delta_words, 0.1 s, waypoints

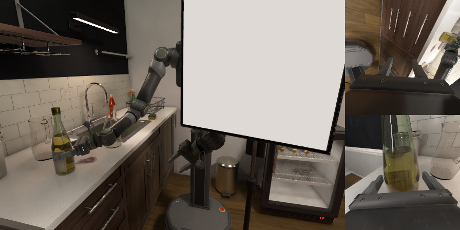R -502 349 741, -94 22 -27, -28 -1 96, 110. L 13 388 686, -65 69 32, -73 -68 0, 55. Camera 1359, 0 24 97, 100 1 0

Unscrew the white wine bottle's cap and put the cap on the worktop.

R right 6 up 15 away 2 tipaway 0 close 5 L right 0 tipaway 0
